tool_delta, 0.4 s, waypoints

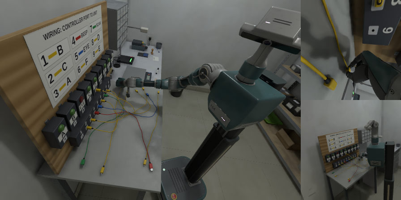R -143 765 1042, 4 67 74, -100 0 5, 1, tips 15 34 124, 16 58 126, 7 44 69, -10 40 61, -21 40 55. Base. Camera 1562, 10 65 76, 99 -15 0

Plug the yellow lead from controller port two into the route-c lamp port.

R482497450493500493499t502515494i502485495m500500496r500501496l500501497 B500500500
